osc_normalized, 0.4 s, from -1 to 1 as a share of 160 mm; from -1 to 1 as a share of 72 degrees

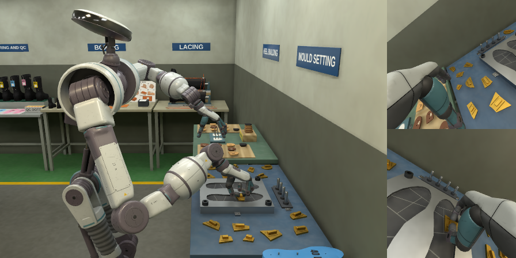R 632 -80 862, 10 -2 -100, 99 -11 10, 0, tips 24 43 133, 28 70 135, 9 56 78. L 512 364 1028, 0 1 -100, -100 -1 0, 119, tips 21 14 152, 30 -130 154, 6 -130 154. Base. Camera 439 -1426 1547, -2 97 -26, 100 1 -1

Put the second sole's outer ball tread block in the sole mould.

[-0.002, -0.007, -0.039, 0.000, 0.000, 0.000, 1.00, 0.000, 0.000, 0.000, 0.000, 0.000, 0.000, 0.000, 0.000, 0.000, 0.000, 0.000, 0.000, 0.000, 0.000, 0.000, -1.00, 0.000, 0.000, 0.000, 0.000, 0.000, 0.000, 0.000, 0.000, 0.000, 0.000, 0.000, 0.000]
